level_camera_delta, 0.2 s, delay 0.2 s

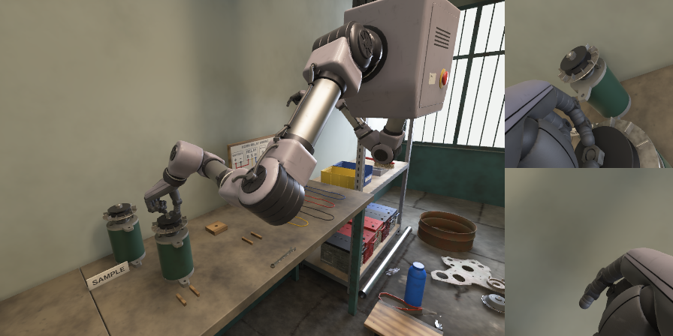R 196 73 1247, -68 64 34, -58 -76 28, 22, tips 15 21 124, 23 72 125, 5 44 74, -11 40 66, -27 37 60. L -283 343 679, 0 100 -1, 95 0 -31, 6, tips 16 -30 108, 22 -58 109, 5 -44 69, -11 -40 61, -27 -38 56. Base. Camera 556, -2 29 96, 100 6 0

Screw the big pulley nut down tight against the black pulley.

R500500500500500500500t500500500i500500500m500500500r500500499l500500500 L499502501501591498494t501490497i499509496m500500497r500499496l500499497 B500500500
